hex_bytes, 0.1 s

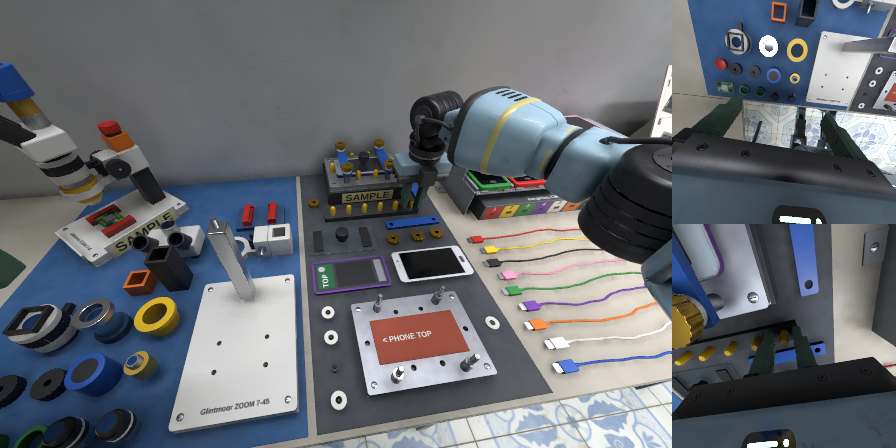R 181 391 465, -1 100 0, 99 1 13, 25. L -305 150 103, -1 100 1, 100 1 3, 110. Base. Camera 415, 0 71 71, 100 0 0

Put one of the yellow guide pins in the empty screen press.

800800800800800800FFB800800800800800800000800800800
